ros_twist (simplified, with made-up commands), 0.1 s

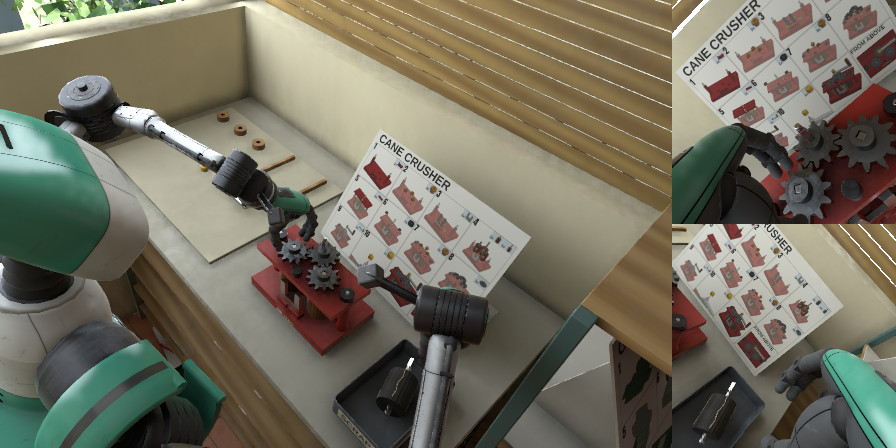R 430 -376 258, -1 0 -100, 98 18 -1, 44, tips 15 17 124, 23 76 126, 6 77 126, -10 40 66, -21 39 59. L 496 -23 165, 1 -1 -100, -97 22 -2, 45, tips 15 -15 124, 23 -75 125, 6 -74 125, -10 -40 65, -21 -39 58. Base. Camera 9 -489 846, 59 44 -68, 66 -74 9

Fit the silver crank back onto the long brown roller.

right_twist: {linear: {x: 0.000, y: 0.000, z: 0.000}, angular: {x: 0.00, y: 0.00, z: 0.00}}
right_gripper: {position: 0.045}
right_thumb: {thumb_x: 0.000, thumb_y: 0.000, thumb_z: 0.000}
right_index: {index_x: 0.000, index_y: 0.000, index_z: 0.000}
right_middle: {middle_x: 0.000, middle_y: 0.000, middle_z: 0.000}
right_ring: {ring_x: 0.000, ring_y: 0.000, ring_z: 0.000}
right_little: {little_x: 0.000, little_y: 0.000, little_z: 0.000}
left_twist: {linear: {x: 0.060, y: 0.175, z: 0.013}, angular: {x: 0.01, y: 0.00, z: 0.06}}
left_gripper: {position: 0.040}
left_thumb: {thumb_x: 0.000, thumb_y: 0.000, thumb_z: 0.000}
left_index: {index_x: 0.000, index_y: 0.000, index_z: 0.000}
left_middle: {middle_x: 0.000, middle_y: 0.000, middle_z: 0.000}
left_ring: {ring_x: 0.001, ring_y: 0.001, ring_z: 0.014}
left_little: {little_x: 0.000, little_y: 0.000, little_z: 0.000}
cmd_vel: {linear: {x: 0.000, y: 0.000}, angular: {z: 0.00}}
